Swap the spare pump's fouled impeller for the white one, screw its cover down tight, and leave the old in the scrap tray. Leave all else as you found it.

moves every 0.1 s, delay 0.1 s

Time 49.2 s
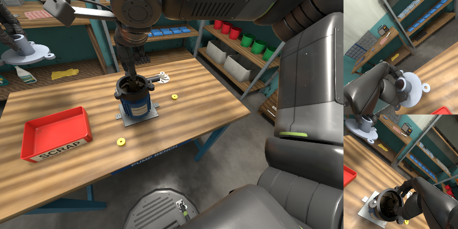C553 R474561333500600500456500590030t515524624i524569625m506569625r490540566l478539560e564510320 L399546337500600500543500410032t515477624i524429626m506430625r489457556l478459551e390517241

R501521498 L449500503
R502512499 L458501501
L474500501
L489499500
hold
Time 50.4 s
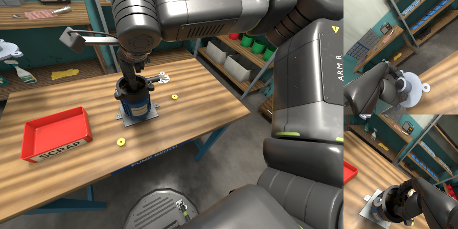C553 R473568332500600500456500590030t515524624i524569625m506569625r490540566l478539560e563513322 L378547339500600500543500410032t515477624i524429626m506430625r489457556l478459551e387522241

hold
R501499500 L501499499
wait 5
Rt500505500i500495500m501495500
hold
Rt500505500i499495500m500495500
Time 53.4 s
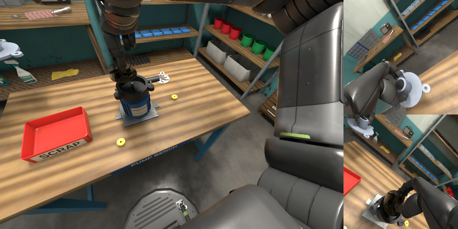C553 R466551328500600500451500587014t515531624i524560625m506559625r490542556l478541551e555506318 L379547339500600500543500410032t514477624i525430625m506430625r489457556l478459551e387522241

R453522475500485500500r500501499
R454523475500486500500t501519494i498490497m499491496
R454523475500486501500t502522492i497489496m499490495e459511500
R454522475500486501500t502524491i497487495m499489495e459512498 Lt503480495i498509498
R455522476500486501500e457514496
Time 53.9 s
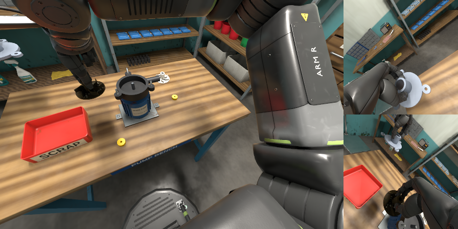C553 R445560317501600500433501574014t515531624i524560625m506559625r490543556l478542551e539509319 L379547339500600500543500410032t514477624i525430625m506430625r489457556l478459551e388522241

R455523476500486501500e457517495
R455524476500485501500m500490495e460519494
R457528477500486501500
R463534480501488501500e464530497
R473542485501492501500e471546503
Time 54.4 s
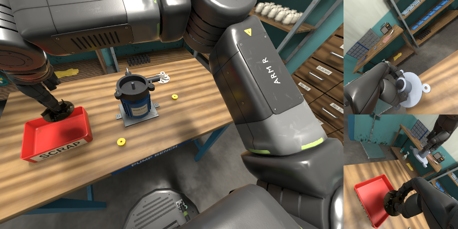C553 R422573306501600499417501555014t515531624i524560625m506559625r490543556l478542551e519517316 L379547339500600500543500410032t515477624i524430625m506430625r489457556l478459551e388522241

R485549491500496501500e480558509
R495549496t501521493i498488496m500491496e489560510
R500541499t500516495i498491497m500493497e496550508
R501526499e498534504
R502512500
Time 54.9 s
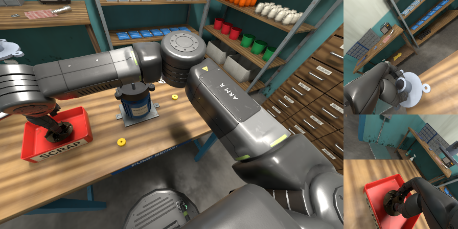C553 R414595301500600500413501549014t515531624i524560625m506559625r490543556l478542551e510542318 L379547339500600500543500410032t515477624i524430625m506430625r489457556l478459551e388522241

hold
hold
R501499499
Rt500514496i499492497m500495498
R501499499500499500500t500505499i500497499m500498499
Rt500499500i500501500m500501500
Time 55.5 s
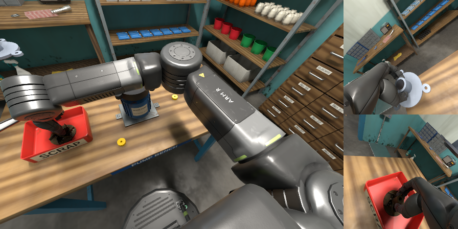C553 R414598301500600500413500549014t515530624i523560625m506559625r490543556l478542551e510545319 L379547339500600500543500410032t515477624i524430625m506430625r489457556l478459551e388522241

Rm500501500 L502498499
Rt500499500i499502500m500502500
Rt500498500i500502500m500502500
R501497500t500495500i500506500m500506500r500500501l500500501
R501483500t500491500i500510500m500512500r500499504l500498504
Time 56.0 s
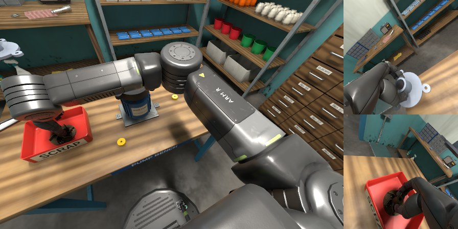C553 R414598301500600500412500548021t514527624i523564625m507562625r490543556l478542551e510545319 L379547339500600500543500410032t515477624i524430625m506430625r489457556l478459551e388522241

R501465500t501494500m500510500r500497505l500499503
R501449500r500498506l501498505
R502442500500501500500r500499503l500500503
R505441503r500500502l500500503e504464494
R509442507r500500502l500500502e509459494
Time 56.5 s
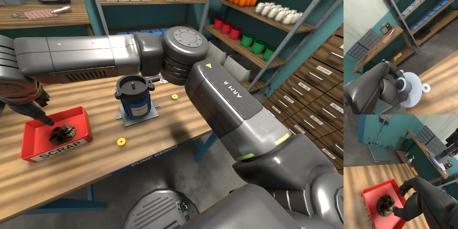C553 R414579302500600500413500549038t515520624i523573625m507573625r490540562l478540557e510538318 L379547339500600500543500410032t515477624i524430625m506430625r489457556l478459551e388522241

R518450518500503500500e519466500
R528461528500506500500r500500502l501500501e528478507 Lt503480495i498511497
R537477537500508500500r500500502l501500501
R541489540500509500500
R542498542500509500500l500499501
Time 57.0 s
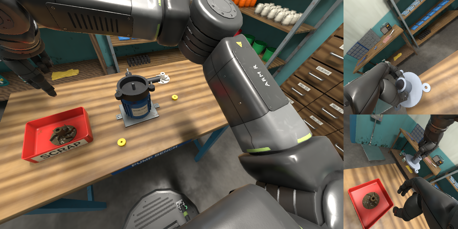C553 R425561314500600500417500556038t515520624i523573625m507573625r490540565l479540559e520524320 L379547339500600501543501410032t516477624i524430625m506430625r489457556l478459551e388522241

R542499543500509500500
R541499542500509500500
R542499542500509500500
R542499543500509500500
R542499543500509499500
